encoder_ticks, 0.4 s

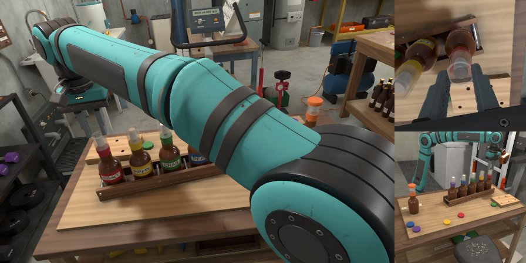R joints -56 9 76 0 94 37, 440 569 222, 0 0 -100, -33 94 0, 28. Camera -32 201 553, 81 18 -56, 15 -98 -8
1406,2150,2918,2045,3122,2469,28

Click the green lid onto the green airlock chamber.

1407,2153,2899,2045,3137,2462,28
